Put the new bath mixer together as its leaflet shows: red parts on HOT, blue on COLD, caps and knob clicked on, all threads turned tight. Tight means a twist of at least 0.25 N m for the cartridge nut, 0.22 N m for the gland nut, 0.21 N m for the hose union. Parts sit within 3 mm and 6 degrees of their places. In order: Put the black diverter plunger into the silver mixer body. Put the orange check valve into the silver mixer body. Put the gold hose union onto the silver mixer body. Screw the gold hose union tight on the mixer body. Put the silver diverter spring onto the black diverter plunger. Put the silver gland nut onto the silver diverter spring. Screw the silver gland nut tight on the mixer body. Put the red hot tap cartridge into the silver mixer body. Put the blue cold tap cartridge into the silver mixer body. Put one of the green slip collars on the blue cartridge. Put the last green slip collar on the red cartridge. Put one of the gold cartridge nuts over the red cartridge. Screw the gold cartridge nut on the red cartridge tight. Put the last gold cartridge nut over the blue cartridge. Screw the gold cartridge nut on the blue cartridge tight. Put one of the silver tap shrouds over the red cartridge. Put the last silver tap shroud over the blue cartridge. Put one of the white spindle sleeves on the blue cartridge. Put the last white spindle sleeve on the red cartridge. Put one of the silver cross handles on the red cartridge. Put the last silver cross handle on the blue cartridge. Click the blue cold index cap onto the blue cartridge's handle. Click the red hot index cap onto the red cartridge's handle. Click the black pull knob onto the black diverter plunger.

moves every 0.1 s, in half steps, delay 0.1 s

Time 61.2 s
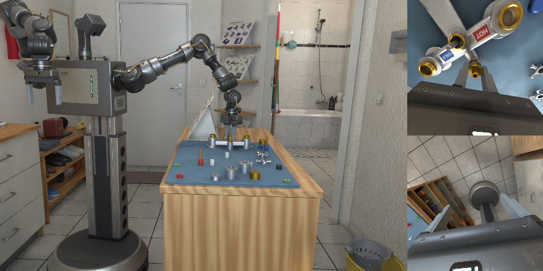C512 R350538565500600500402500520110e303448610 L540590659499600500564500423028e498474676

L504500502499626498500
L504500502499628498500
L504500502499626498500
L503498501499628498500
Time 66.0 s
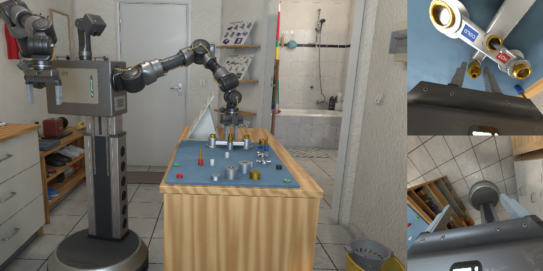C512 R350538566500600500402500520110e303448610 L540590659500600500595500533038e498480685

L500498500500376500500
L499498498500376500500
L497500499501374502500
L499500498500382500500
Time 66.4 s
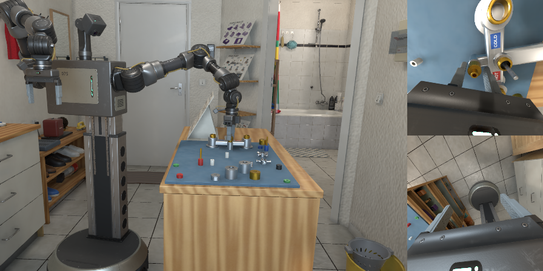C512 R350538566500600500402500520110e303448610 L540590659500600499531500595038e498485690

L500500500500420500500
hold
hold
hold
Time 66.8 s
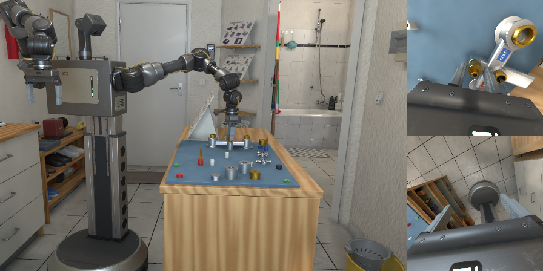C512 R350538566500600500402500520110e303448610 L540590659500600500486500599038e498490693

L498500501500502500462
L498500501500510500500
L500500500500546500500
L498500501500584500500
L498500501500608500500
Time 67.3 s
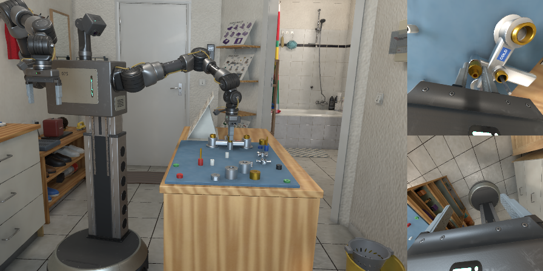C512 R350538566500600500402500520110e303448610 L540590659500600499491501600028e498489693

L498500501500614500500
L499500503500616500500
L499500503502616499500
L499500503502614499500
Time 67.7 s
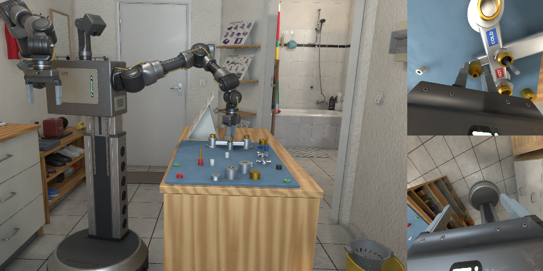C512 R350538565500600500402500520110e303448610 L540590659500600499563501578028e498484689

L499500503502614499500
L501500502502616499500
L501500502502614499500
L502500503502614499500
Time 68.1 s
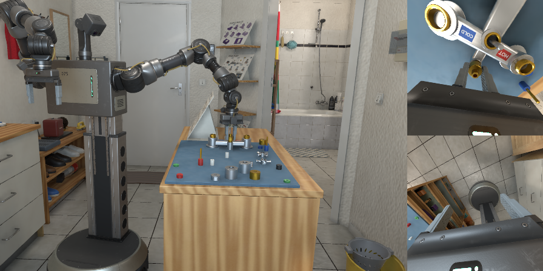C512 R350538565500600500402500520110e303448610 L540590659500600499599500514028e498479684

L502500503500616500500
L502500503500614500500
L502500503499614498500
L502500503501614497500
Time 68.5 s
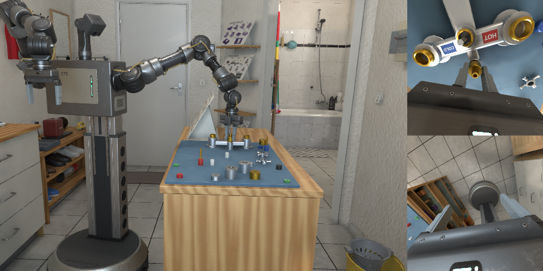C512 R350538565500600500402500520110e303448610 L540590659499600500582500443028e498475678

L504500502501616497500
L504500502501614497500
L504500502500612500500
L504500502500596500500
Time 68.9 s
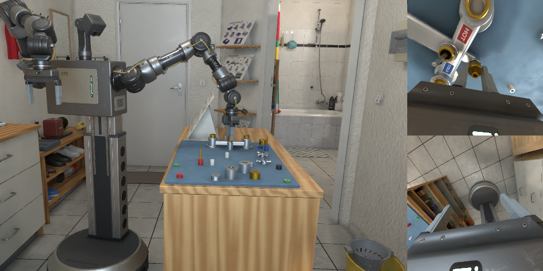C512 R350538566500600500402500520110e303448610 L540590659500600500521500402028e499472671

L503500501500578500500
L503500501499558498500
L499500503499542498500
L499500503499524498500
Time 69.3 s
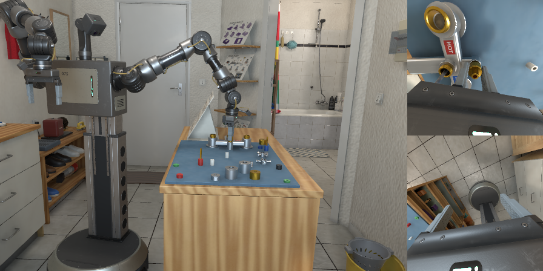C512 R350538565500600500402500520110e303448610 L540590659499600500471500404028e499470666

L499500503500512500500
hold
hold
L499500503500502500511
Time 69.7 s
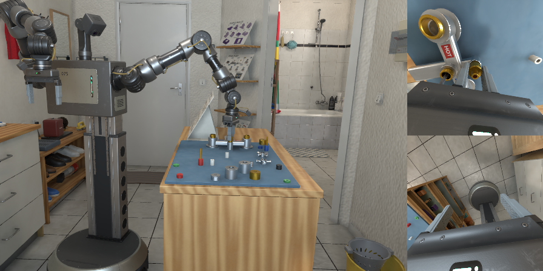C512 R350538565500600500402500520110e303448610 L540590659500600500458500409028e499470665

hold
hold
hold
L499496498e498500508
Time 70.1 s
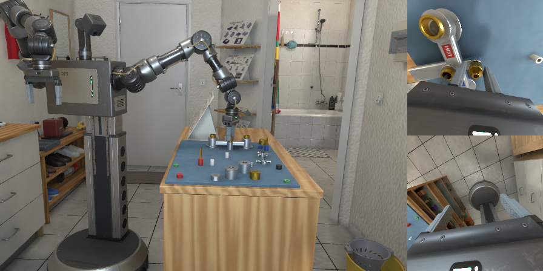C512 R350538566500600500402500520110e303448610 L540590660500600500457500410039e499470665

L499484498
L499466498500500500494
L501442497
L502430487
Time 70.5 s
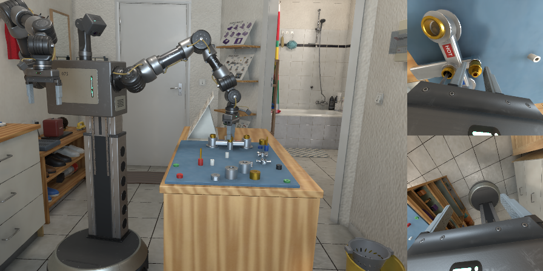C512 R350538566500600500402500520110e303448610 L540588659500600500457500410039e498468666

L511442452
L519470413
L527500383
L532514375
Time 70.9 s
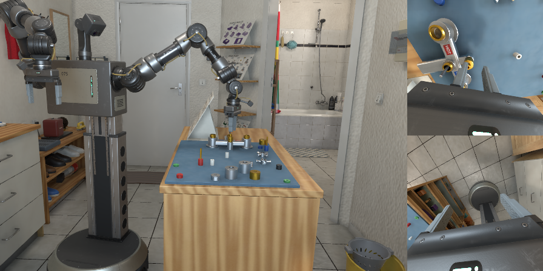C512 R350538566500600500402500520110e303448610 L542577652500600500457500410033e495462661

L532520375
L530518376
L527518376
L527518376
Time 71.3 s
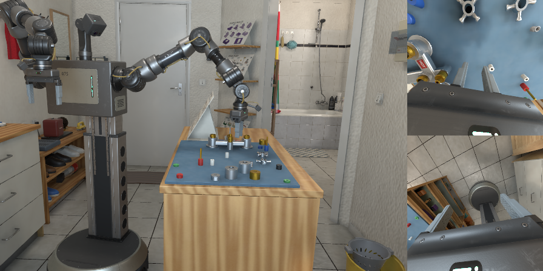C512 R350538565500600500402500520110e303448610 L548580628499600500457500410033e500469648

L528520377
L531520378
L528520384
L524518398
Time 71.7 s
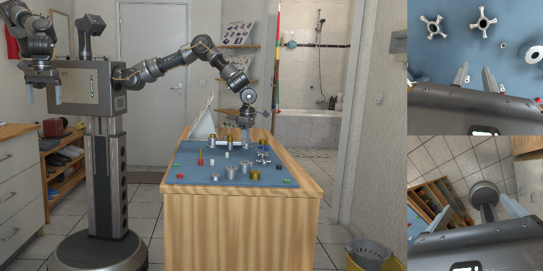C512 R350538566500600500402500520110e303448610 L553584605499600500457500410033e503479633

L517524421
L513528446
L507528473
L503520489
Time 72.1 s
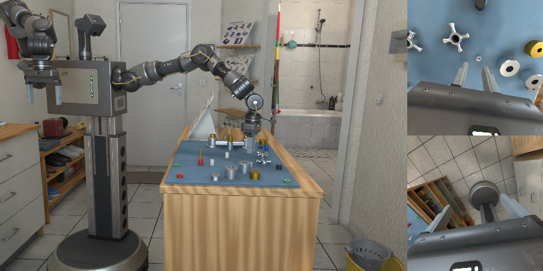C512 R350538565500600500402500520110e303448610 L557588589499600500457500410033e504490621

hold
hold
L498500501
hold
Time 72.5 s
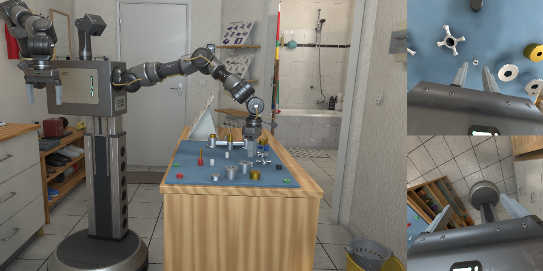C512 R350538566500600500402500520110e303448610 L557591587500600500457500410033e504492619

hold
L500500500
hold
L499506498
L499518498
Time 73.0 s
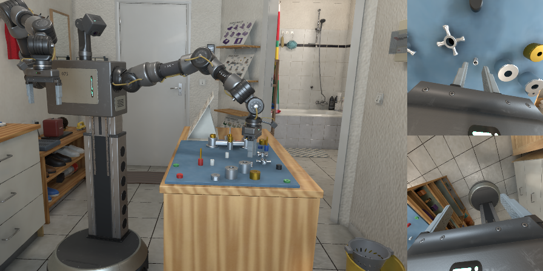C512 R350538566500600500402500520110e303448610 L557591587500600500457500410033e504492620

L501530497
L501534497
L502530499
L500520500
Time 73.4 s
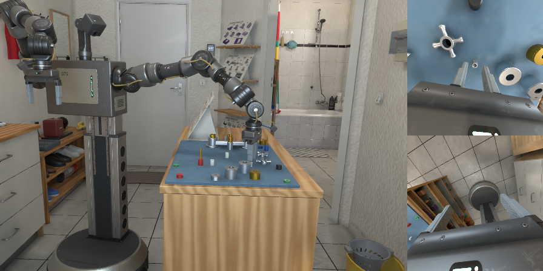C512 R350538566500600500402500520110e303448610 L557596587500600500457500410033e505496619

L500510500
hold
hold
hold
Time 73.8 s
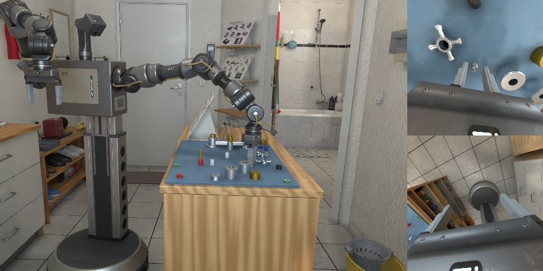C512 R350538566500600500402500520110e303448610 L557599587500600500457500410033e505498618

L498500501500500500467
hold
hold
hold
hold
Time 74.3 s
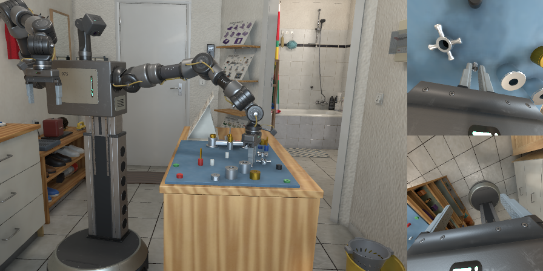C512 R350538566500600500402500520110e303448610 L557599587500600500457500410013e505498618

hold
hold
hold
L499484503
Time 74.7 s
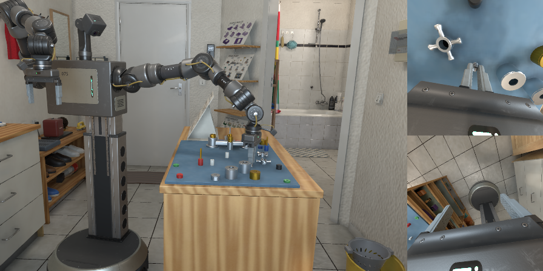C512 R350538566500600500402500520110e303448610 L557599587500600500457500410012e505498618

L500470507
L496454521
L490448543
L484450572
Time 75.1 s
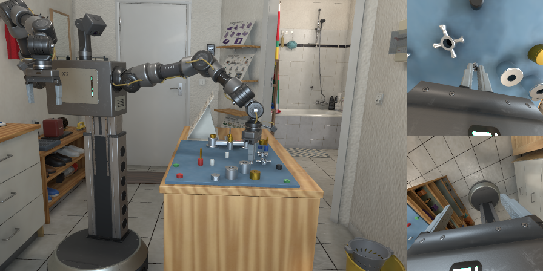C512 R350538565500600500402500520110e303448610 L557594588500600500457500410012e505494620

L480456597
L477464611
L477464615
L478464613
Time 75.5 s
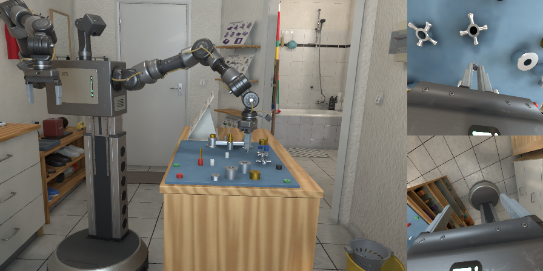C512 R350538566500600500402500520110e303448610 L554586604500600499457500410012e504481633

L478464613
L477464611
L477464611
L478464613
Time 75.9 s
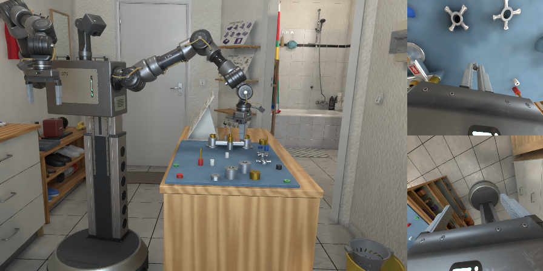C512 R350538566500600500402500520110e303448610 L550580623500600500457500410012e500470647

L478464613
L478464613
L478464610
L477464611
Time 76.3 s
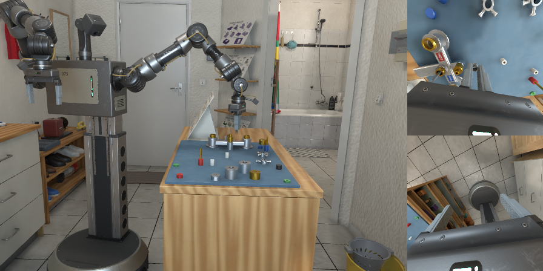C512 R350538566500600500402500520110e303448610 L546573646500600499457500410012e495461659

L477464611
L479472600
L482484584
L488504558
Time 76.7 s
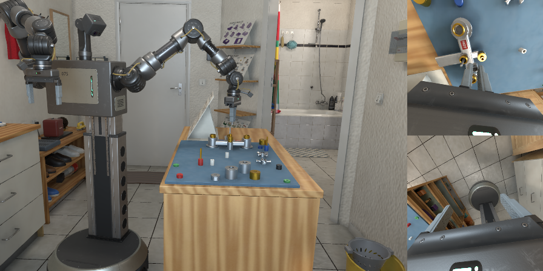C512 R350538566500600500402500520110e303448610 L542566667500600500457500410012e488456670

L493518536
L497520515
L500514504
L500506500
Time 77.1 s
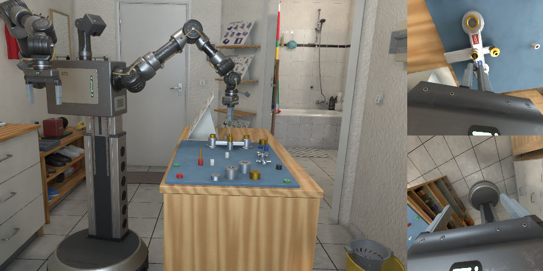C512 R350538566500600500402500520110e303448610 L540568675500600500457499410012e488457674

hold
hold
hold
hold
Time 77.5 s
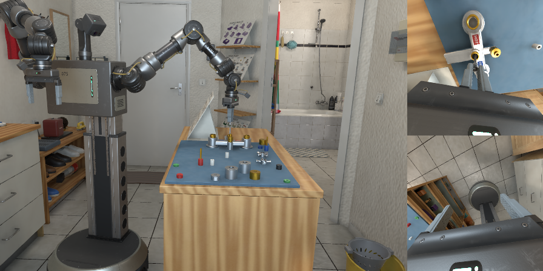C512 R350538566500600500402500520110e303448610 L540569675500600500457500410012e488457674

L500502500
L500504500
L500508500
L500510500
L500512500
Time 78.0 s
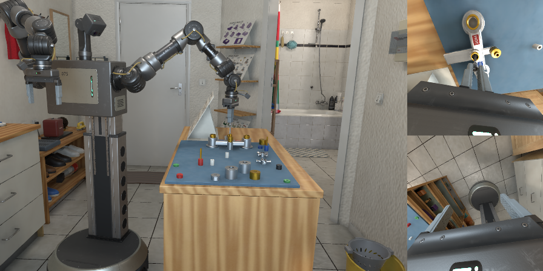C512 R350538566500600500402500520110e303448610 L540570675500600500457500410012e488458674

L500512500
L500514500
L500514500
L498512501
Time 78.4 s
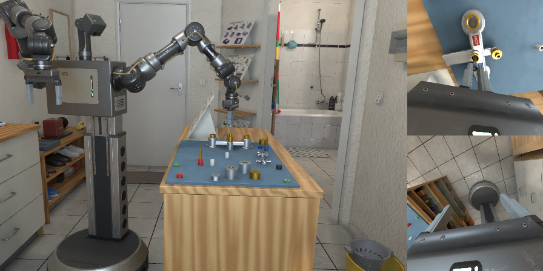C512 R350538566500600500402500520110e303448610 L540573675500600500457500410012e489459674

L498512501
L498512501
L500514500
L500512500
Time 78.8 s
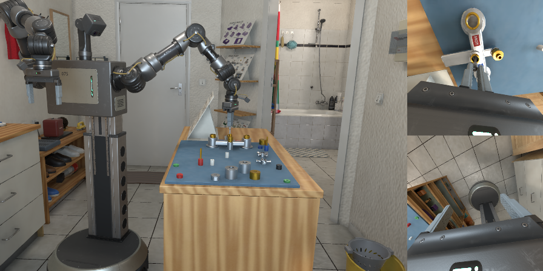C512 R350538566500600500402500520110e303448610 L540575675500600500457500410012e491461674

L500512500
L499512498
L499514498
L500514500
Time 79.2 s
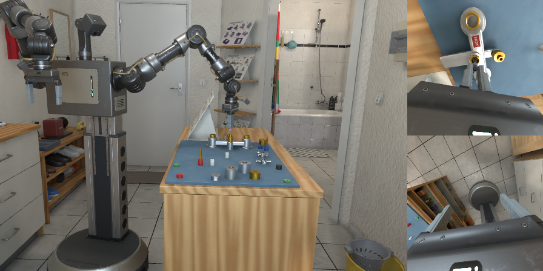C512 R350538566500600500402500520110e303448610 L540578675500600500457500410012e492462675

L500512500
L500512500
L498512501
L498512501
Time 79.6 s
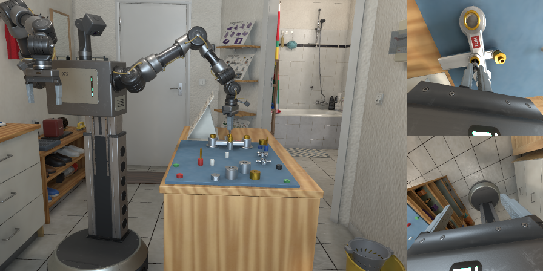C512 R350538566500600500402500520110e303448610 L540580675500600500457500410012e493464675

L498512501
L500512500
L500514500
L500512500
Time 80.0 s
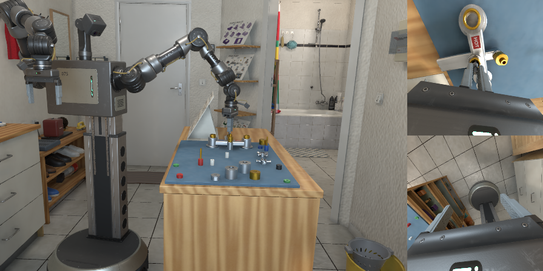C512 R350538566500600500402500520110e303448610 L540583675500600500457500410012e494466675

L500512500
L500512500
L500514500
L498512501
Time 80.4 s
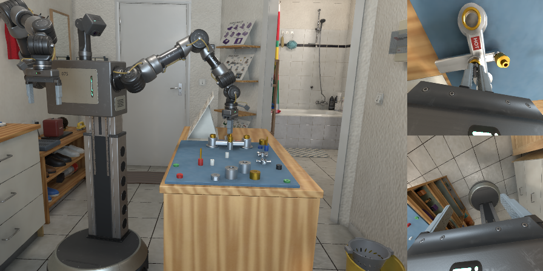C512 R350538566500600500402500520110e303448610 L540585675500600500457500410012e495467675

L498512501
hold
L500504500
hold
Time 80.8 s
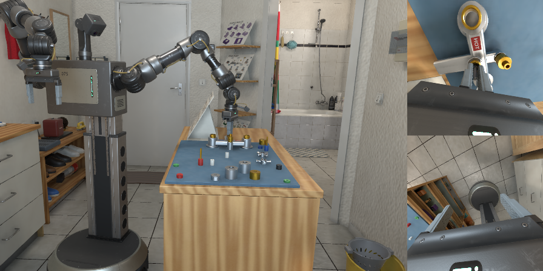C512 R350538566500600500402500520110e303448610 L540587675500600500457500410012e496469675

hold
L500500500
hold
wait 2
L500500500500500500511
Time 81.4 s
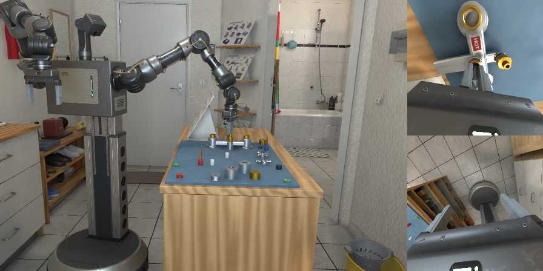C512 R350538566500600500402500520110e303448610 L540587675500600500457500410012e496469675

hold
hold
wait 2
L500492500
L500478500
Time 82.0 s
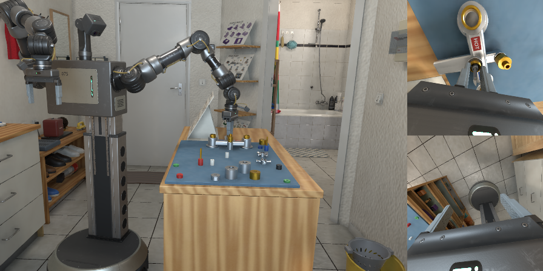C512 R350538566500600500402500520110e303448610 L540587675500600500457500410023e496469675

L500454500
L497436499500500500533
L494430478
L488438444500498500500
